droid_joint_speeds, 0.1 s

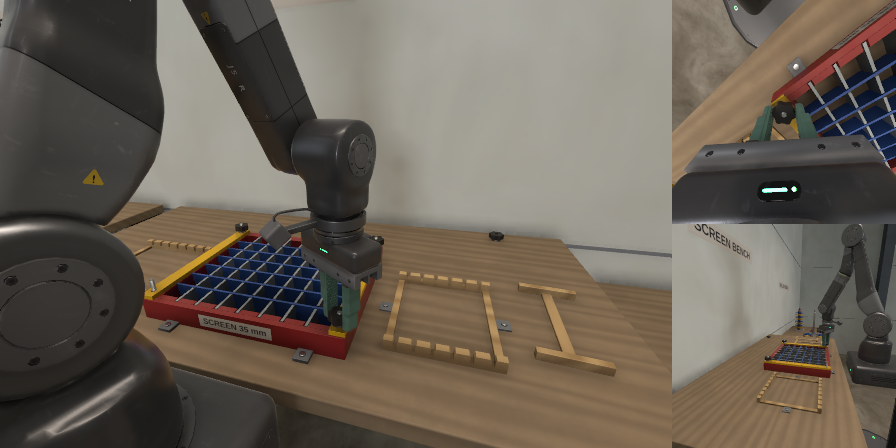R joints 21 28 125 0 28 -169, 295 -162 64, 0 0 -100, 53 85 0, 31. Torso joints 495. Base. Camera -61 -279 345, 88 30 -36, 31 -95 -2

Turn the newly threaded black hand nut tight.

[0.01, 0.00, -0.01, 0.02, 0.01, 1.24, 1.00, 0.000, 0.000, 0.000, 0.00]
